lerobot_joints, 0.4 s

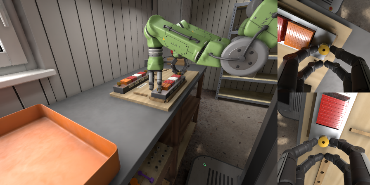R joints -6 -8 11 113 112 157 103, 390 -163 927, 0 0 -100, 96 28 0, 24, tips 19 -20 147, 18 20 146, -18 8 142, -18 -8 142. L joints -8 -11 22 104 117 151 58, 405 152 926, 0 0 -100, -39 92 0, 24, tips 19 20 146, 18 -20 147, -18 -8 142, -18 9 142. Torso joints 825. Base. Camera 155 652 1152, 52 -75 -40, -83 -55 -6
{"right_j1.pos": -6.4, "right_j2.pos": -8.2, "right_j3.pos": 11.5, "right_j4.pos": 112.6, "right_j5.pos": 112.5, "right_j6.pos": 156.6, "right_j7.pos": 102.5, "right_grip.pos": 19, "right_thumb_x.pos": 19.0, "right_thumb_y.pos": -19.8, "right_thumb_z.pos": 146.6, "right_index_x.pos": 18.4, "right_index_y.pos": 19.9, "right_index_z.pos": 146.3, "right_middle_x.pos": -18.4, "right_middle_y.pos": 8.3, "right_middle_z.pos": 142.3, "right_ring_x.pos": -18.4, "right_ring_y.pos": -8.1, "right_ring_z.pos": 142.3, "left_j1.pos": -8.0, "left_j2.pos": -11.2, "left_j3.pos": 21.5, "left_j4.pos": 103.7, "left_j5.pos": 117.4, "left_j6.pos": 150.8, "left_j7.pos": 58.1, "left_grip.pos": 19, "left_thumb_x.pos": 18.9, "left_thumb_y.pos": 19.8, "left_thumb_z.pos": 146.5, "left_index_x.pos": 18.4, "left_index_y.pos": -19.8, "left_index_z.pos": 146.7, "left_middle_x.pos": -18.4, "left_middle_y.pos": -7.5, "left_middle_z.pos": 142.4, "left_ring_x.pos": -18.4, "left_ring_y.pos": 8.9, "left_ring_z.pos": 142.2, "t1.pos": 824.9, "forward.pos": 0.0, "left.pos": 0.0, "turn_left.pos": 0.0}

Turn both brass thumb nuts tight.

{"right_j1.pos": -8.1, "right_j2.pos": -10.7, "right_j3.pos": 19.7, "right_j4.pos": 105.7, "right_j5.pos": 115.9, "right_j6.pos": 152.6, "right_j7.pos": 54.8, "right_grip.pos": 22, "right_thumb_x.pos": 19.0, "right_thumb_y.pos": -22.2, "right_thumb_z.pos": 146.5, "right_index_x.pos": 18.4, "right_index_y.pos": 22.2, "right_index_z.pos": 146.3, "right_middle_x.pos": -18.4, "right_middle_y.pos": 19.0, "right_middle_z.pos": 145.4, "right_ring_x.pos": -18.4, "right_ring_y.pos": -18.7, "right_ring_z.pos": 145.3, "left_j1.pos": -6.4, "left_j2.pos": -9.3, "left_j3.pos": 13.7, "left_j4.pos": 111.1, "left_j5.pos": 113.7, "left_j6.pos": 155.1, "left_j7.pos": 105.8, "left_grip.pos": 21, "left_thumb_x.pos": 19.0, "left_thumb_y.pos": 20.7, "left_thumb_z.pos": 146.4, "left_index_x.pos": 18.4, "left_index_y.pos": -21.1, "left_index_z.pos": 146.7, "left_middle_x.pos": -18.4, "left_middle_y.pos": -19.2, "left_middle_z.pos": 145.5, "left_ring_x.pos": -18.4, "left_ring_y.pos": 18.6, "left_ring_z.pos": 145.2, "t1.pos": 824.8, "forward.pos": 0.0, "left.pos": 0.1, "turn_left.pos": 0.0}
